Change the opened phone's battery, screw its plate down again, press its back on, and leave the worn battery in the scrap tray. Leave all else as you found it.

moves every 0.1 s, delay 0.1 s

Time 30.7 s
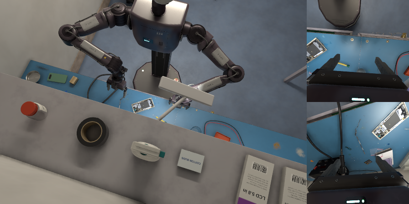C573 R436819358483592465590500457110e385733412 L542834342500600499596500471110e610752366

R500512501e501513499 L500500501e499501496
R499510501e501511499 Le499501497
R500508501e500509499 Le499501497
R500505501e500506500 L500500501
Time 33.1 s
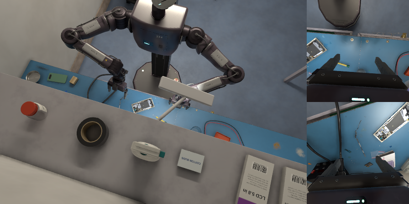C573 R436824358484592465590500457110e385738412 L542834342500600500596500471110e610752365

hold
hold
hold
hold
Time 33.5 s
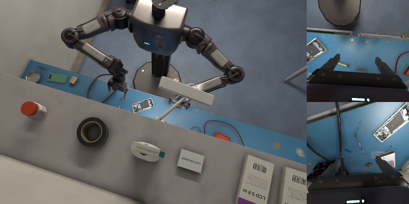C573 R436824358484592465590500457110e385738412 L542834342500600500596500471110e610752365

hold
hold
hold
hold
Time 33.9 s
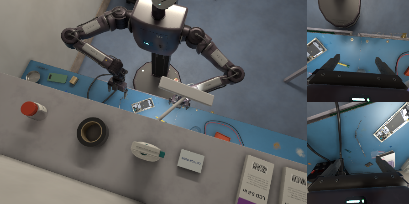C573 R436824358484592465590500457110e385738412 L542834342500600500596500471110e610752365

hold
hold
hold
hold
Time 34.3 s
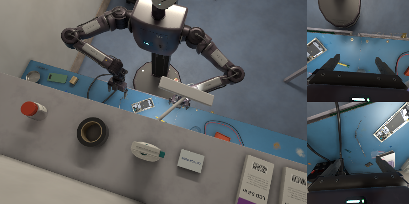C573 R436825358484592465590500457110e385738412 L542834342500600500596500471110e610752365

hold
hold
hold
hold
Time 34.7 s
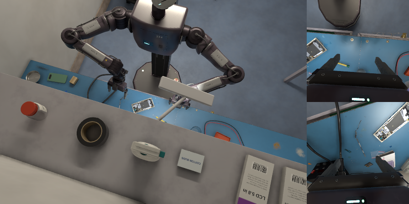C573 R436825358484592465590500457110e385738412 L542834342500600500596500471110e610752365

hold
hold
hold
hold
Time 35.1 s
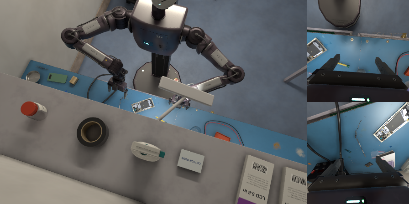C573 R436825358484592465590500457110e385738412 L542834342500600500596500471110e610752365

hold
hold
hold
hold
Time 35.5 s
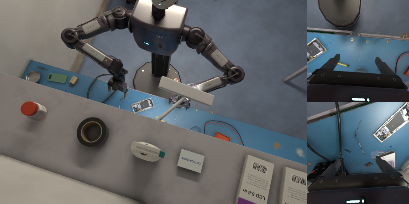C573 R436825358484592465590500457110e385738412 L542834342500600500596500471110e610752365

hold
hold
hold
hold
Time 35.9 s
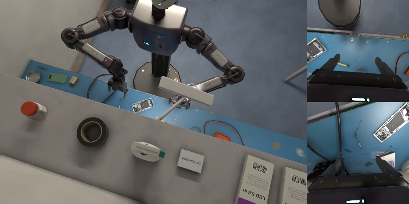C573 R436825358484592465590500457110e385738412 L542834342500600500596500471110e610752365

hold
hold
hold
hold
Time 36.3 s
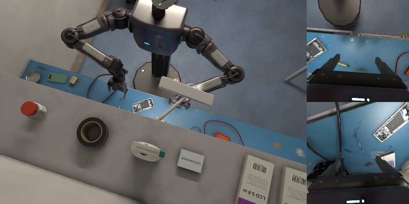C573 R436825358484592465590500457110e385738412 L542834342500600500596500471110e610752365

hold
hold
hold
hold
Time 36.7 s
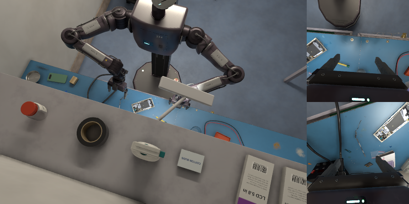C573 R436825358484592465590500457110e385738412 L542834342500600500596500471110e610752365

hold
hold
hold
hold
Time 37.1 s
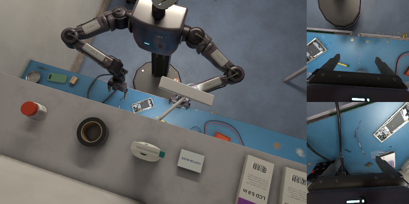C573 R436825358484592465590500457110e385738412 L542834342500600500596500471110e610752365

hold
hold
hold
hold
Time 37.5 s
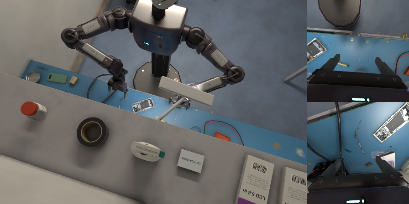C573 R436825358484592465590500457110e385738412 L542834342500600500596500471110e610752365

hold
hold
hold
hold
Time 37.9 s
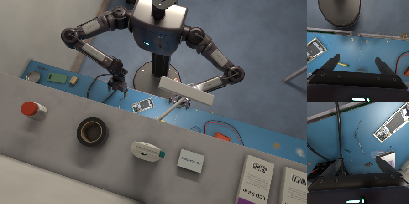C573 R436825358484592465590500457110e385738412 L542834342500600500596500471110e610752365

R502499502498504498460e500496501 L497499499500505500460e497498496
R505499503495508494460e498494505 L494499496500512501460e495494494
R508499503491515488460e493500513 L490499493501521502460e491488490
R511499504488520483500e489510521 L486500490502529503500e488483488
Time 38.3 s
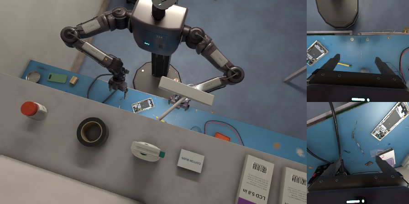C573 R439824359488591460583488446100e383737415 L540834340498600501589502454104e608749363

R512500506487523480460e486518527 L483500487501533504460e485482487
R513499506487525478460e487519530 L482501486500535505460e486489486
R514498505487525476460e488516534 L482503486500537505460e486496487
R515499505488524475460e490515537 L483505486500537505463
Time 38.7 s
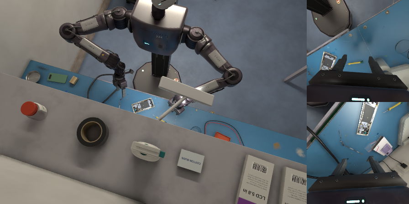C573 R445824361501583444543449425049e378745428 L531836333492600505546508412046e602744357

R515499506489523473464e491513542 L483507486499537506500
R515499506490521472500 L482509486498537506500
R515499506491520471500 L482512487498536507500
R514500505492520470500 L483515486498536507500
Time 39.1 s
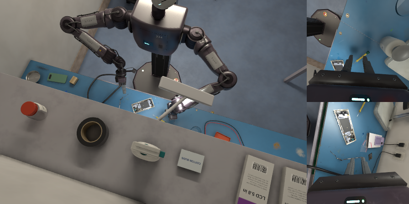C573 R451824363512573432497432427020e375750446 L524840327487599508499508400030e595745353

R514501505493519469500 L484520486497535507500
R515501506494517468500 L485523487496533507500
R514502506495516467500 L489526491497525505500
R514502506496515467500 L492526494498517504500
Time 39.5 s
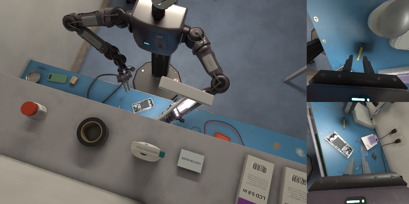C573 R457825365524559423446442439020e375755452 L518850321483598511453502412030e587749349

R515503506497513466500e503514494 L496520498499509502500
R515504506497512466500e503516492 L499513500499503501500
R514504506498511467500e504518492 L501506500
R512504506500509470500e504515491
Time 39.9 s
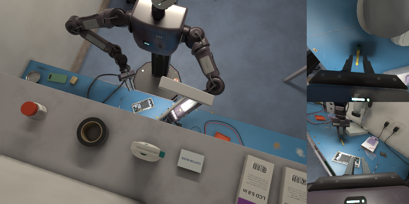C573 R463827368535540415412482456020e377763450 L517857320482598512445500416030e584752348

R509503505500506477500e504512493
R506502503499503485500
R503501502499501493500
hold
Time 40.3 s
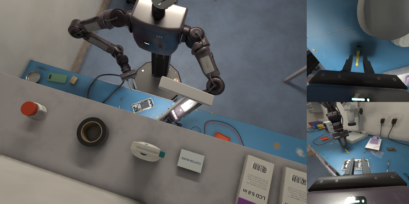C573 R465828369538532413408500460020e378767448 L517857320482598512446500416030e584751348

hold
hold
hold
hold
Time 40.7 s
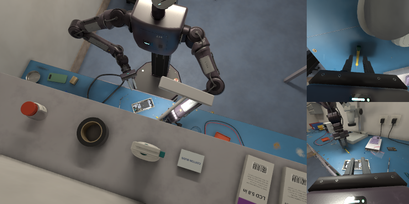C573 R465828369538532413409500460020e378767448 L517857320482598512446500416030e584751348

hold
hold
hold
R501499502
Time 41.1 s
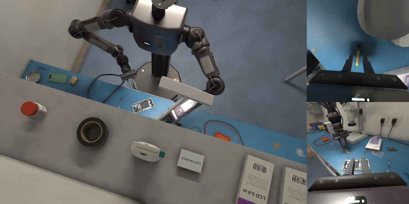C573 R465828369538532413409500460020e378766448 L517857320482598512446500416030e584751348

L501500501
hold
hold
hold
hold
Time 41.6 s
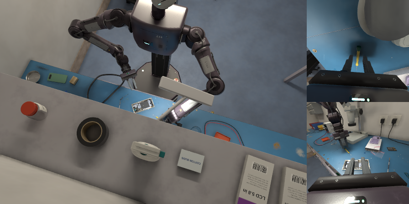C573 R465828369538532413409500460020e378767448 L517857320482598512446500416030e584751348

hold
hold
hold
hold
hold
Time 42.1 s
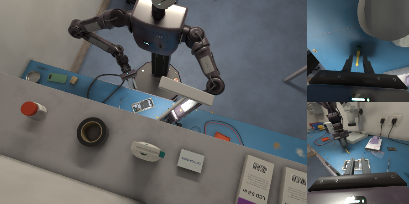C573 R465828369538532413409500460020e378767448 L517857320482598512446500416030e584751348

hold
hold
hold
hold
hold
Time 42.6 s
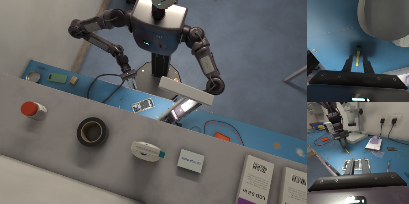C573 R465828369538532413409500460020e378767448 L517857320482598512446500416030e584751348

hold
hold
hold
hold
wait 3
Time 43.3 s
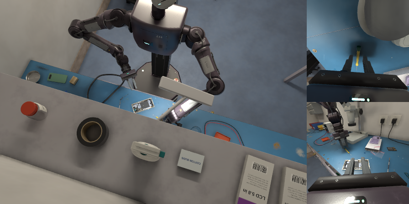C573 R465828369538532413409500460020e378767448 L517857320482598512446500416030e584751348

hold
hold
hold
L501503500
L501507500
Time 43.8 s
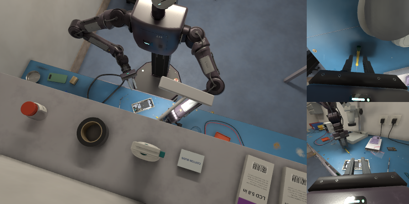C573 R465828369538532413409500460020e378767448 L517857320482598512446500416030e584752348

L501510500
L501511500
L500509500
L500505501
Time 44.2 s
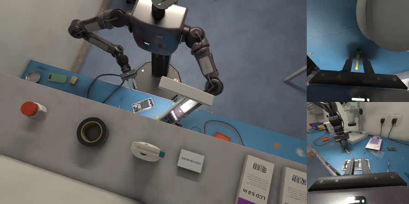C573 R465828369538532413409500460020e378767448 L517862320482598512446500416030e582754348

L500502501
hold
hold
hold
hold
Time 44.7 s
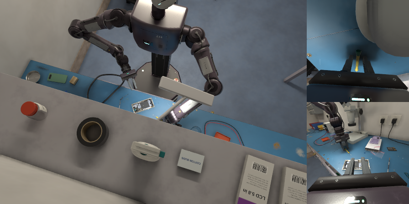C573 R465828369538532413409500460020e378767448 L517863320482598512446500416030e582755348

L500501501
L500502501
L501503501
L501503501
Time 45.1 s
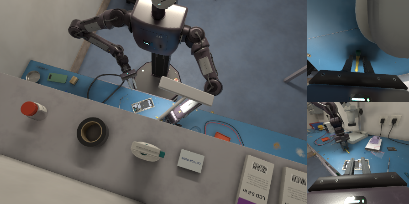C573 R465828369538532413409500460020e378767448 L517864320482598512446500416030e582755348

L500499501
hold
hold
hold
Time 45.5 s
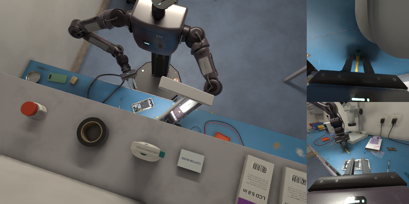C573 R465828369538532413409500460020e378767448 L517864320482598512446500416030e581755348

L501499501
hold
hold
L501500501500500500469
hold
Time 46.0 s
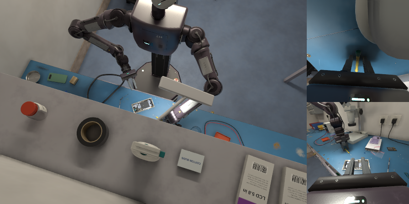C573 R465828369538532413409500460020e378767448 L517864320482598512446500416030e582755348

hold
hold
hold
hold
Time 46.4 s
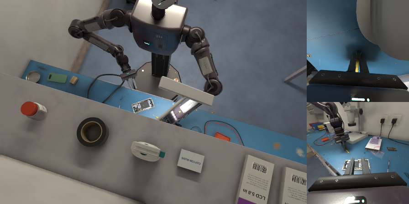C573 R465828369538532413409500460020e378767448 L518864320482598512446500416008e582755348

hold
hold
hold
hold
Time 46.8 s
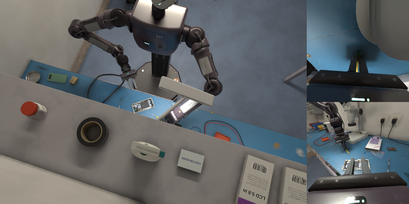C573 R465828369538532413409500460020e378767448 L517864320482598512446500416007e582755348

hold
hold
R502503495 L500496500
R505507489 L500491500
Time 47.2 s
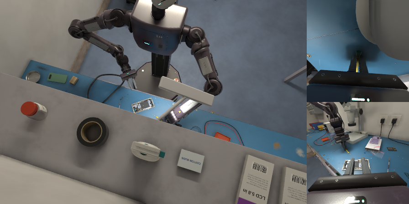C573 R465828369538532413409500460020e379767447 L517863320482598512446500416007e582755348

R508514482 L500483501
R509520478 L500476501501499500500
R509523478 L498471502502494501500
R508521480 L496470504503488502500
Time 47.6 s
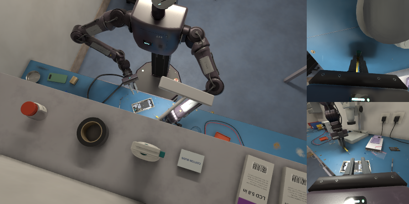C573 R469835360538532413409500460020e383774439 L517855320481597512447501415007e585751348

R508516483 L491474508506479504500
R507510486 L487480509509471506500
R505506490 L485485510511467506500
R503504494 L484488510513466506500
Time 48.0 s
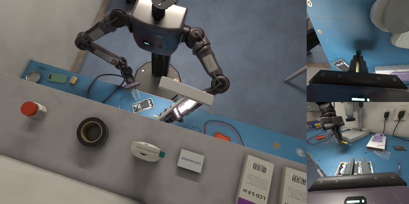C573 R472842353538532413409499460020e386779433 L512845323470594513480508402007e592751351

R501502498 L484489511515466507500
L484489511516466507500
L484489510517466506500
L484490510519467506500
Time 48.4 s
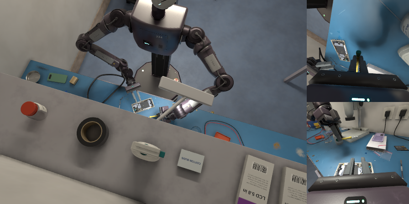C573 R472843351538532413409500460020e387780432 L505840327454587514529530409007e598756356

L484491511520468506500
L485492511521469506500
L485493510523470507500e507510508
L485493510524471507500e506509507
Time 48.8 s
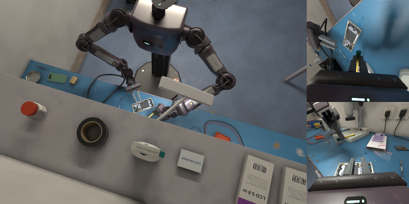C573 R472843351538532413409500460020e387780432 L497837331437576514563561453007e602760360

Re500498496 L484493511526473506500
L485494510527474506500
L485494510528474506500
L485495511529475506500
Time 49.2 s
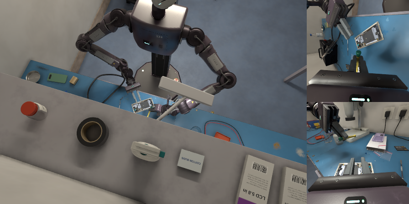C573 R472843351538532413409499460020e387779431 L491834335426565515566575501007e604765364

L485495511529477506500
L485495510530479507500
L485495510532480507500
L485496510533481506500
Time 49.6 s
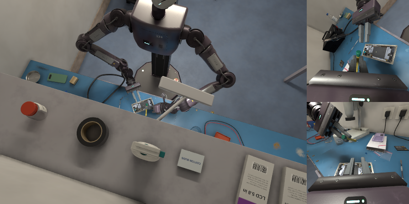C573 R472843352538532413409500460020e387779432 L485832339415550514549568555007e605772368

L485496510533483506500
L486497510533484507500
L486497510534486507500
L488498509532488506500
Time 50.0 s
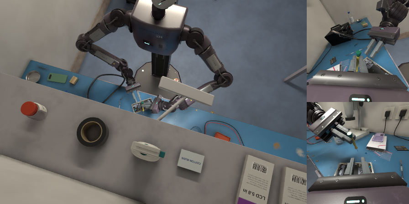C573 R472843352538532413409500460020e387779432 L477831343406532512521527594007e604780372

L490501507525491505500
L493504505517494503500
L496504503509497502500
L499504502
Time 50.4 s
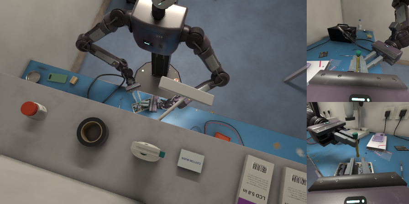C573 R472843352538532413409500460020e387779432 L474832345403524511511501599007e602785375

hold
L501501501
hold
hold
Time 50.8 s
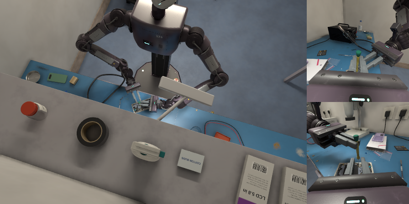C573 R472843351538532413409500460020e387779432 L474833345403523511511500599007e602786375

hold
hold
L500499501
hold
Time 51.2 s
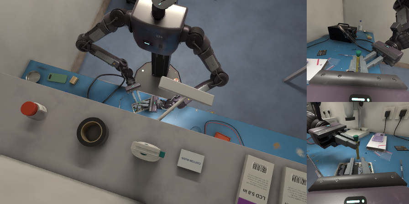C573 R472843351538532413409500460020e387779432 L474833345403523511511500599007e602786375

hold
hold
hold
hold
